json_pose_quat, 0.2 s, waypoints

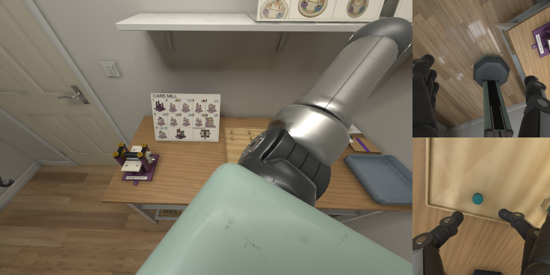R -5 -769 80, 3 -3 -100, 83 -56 4, 52, tips 0 -36 145, 23 100 131, 0 34 147, -23 102 129. L 594 191 373, 0 0 -100, 0 -100 0, 126, tips 0 76 145, 23 -74 147, 0 -74 147, -23 -74 147. Base. Head -54 48. Camera 100 -66 703, 39 -54 -75, -81 -59 0
{"right": {"position": [-0.005, -0.769, 0.080], "rotation": [0.022, 0.884, 0.468, 0.004], "gripper": 0.052, "thumb": [0.000, -0.036, 0.145], "index": [0.023, 0.100, 0.131], "middle": [0.000, 0.034, 0.147], "ring": [-0.023, 0.102, 0.129]}, "left": {"position": [0.594, 0.191, 0.373], "rotation": [0.001, -1.000, 0.000, 0.001], "gripper": 0.126, "thumb": [0.000, 0.076, 0.145], "index": [0.023, -0.074, 0.147], "middle": [0.000, -0.074, 0.147], "ring": [-0.023, -0.074, 0.147]}, "base": [0.000, 0.000, 0.000], "head": [-0.937, 0.838]}

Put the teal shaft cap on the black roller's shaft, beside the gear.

{"right": {"position": [-0.007, -0.767, 0.062], "gripper": 0.044, "thumb": [0.000, -0.031, 0.145], "index": [0.023, 0.103, 0.128], "middle": [0.000, 0.029, 0.147]}}
